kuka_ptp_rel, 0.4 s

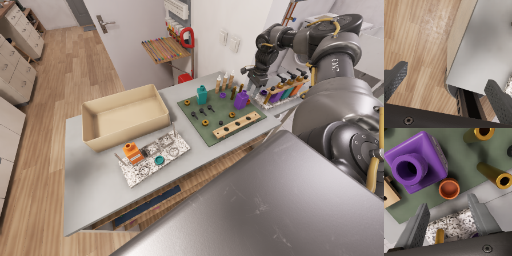R joints 110 65 -136 63 -69 20 -161, 455 -686 91, -1 0 -100, 93 -36 -1, 54. L joints 132 39 -131 100 -72 28 144, 523 356 268, 0 0 -100, 0 -100 0, 110. Torso joints 797. Base. Head -34 53. Camera 112 -42 604, 50 -34 -80, -56 -83 0

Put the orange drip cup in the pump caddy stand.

R: PTP_REL {A1 -4.68, A2 0.09, A3 3.80, A4 -1.57, A5 0.83, A6 -0.88, A7 -0.76}
L: PTP_REL {A1 -0.09, A2 -0.06, A3 0.01, A4 -0.04, A5 0.05, A6 -0.03, A7 0.04}
